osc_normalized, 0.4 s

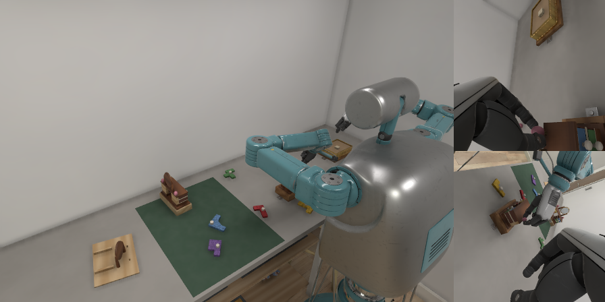R 450 -340 213, 39 0 -92, 1 100 0, 12, tips 15 28 124, 15 66 125, 7 44 74. L 446 -89 114, 26 22 -94, -64 77 0, 2, tips 15 -34 125, 16 -59 126, 7 -44 67. Base. Camera -262 833 844, 70 -50 -51, -58 -82 1

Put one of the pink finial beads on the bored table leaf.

[0.000, 0.000, 0.000, 0.000, 0.000, 0.000, 0.76, 0.000, 0.000, 0.000, 0.000, 0.000, 0.000, 0.000, 0.000, 0.000, 0.000, 0.000, -0.013, 0.000, 0.000, 0.000, 1.00, 0.000, 0.000, 0.000, 0.000, 0.000, 0.000, 0.000, 0.000, 0.000, 0.000, 0.000, 0.000]
